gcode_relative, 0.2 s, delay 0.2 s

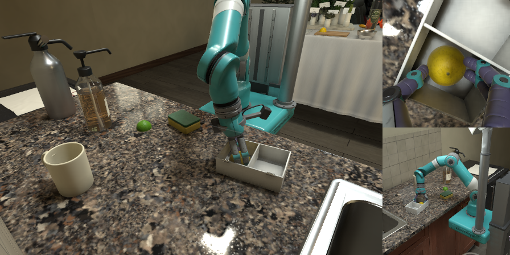R 408 225 23, -13 21 -97, 74 67 4, 43, tips 0 -29 122, 10 27 123, -10 29 123. Camera 829 437 389, -65 -56 -52, -64 77 -4

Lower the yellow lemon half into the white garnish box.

G91 G1 X0.1 Y-0.4 Z0.5 A0.0 B0.0 C0.0 S46.8
